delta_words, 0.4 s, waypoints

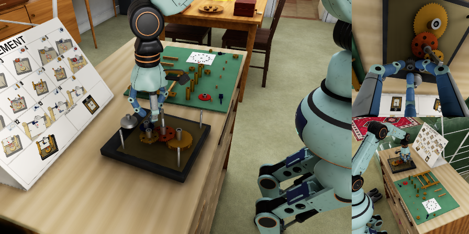R -72 421 565, -2 100 -1, -67 -2 -74, 27, tips 0 -22 147, 18 11 146, -19 10 146. Base. Camera 500, -1 61 79, 100 1 0

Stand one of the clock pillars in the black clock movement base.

R right 33 up 25 away 53 cw 7 open 1t500500500i500500500m500500500 B500500500
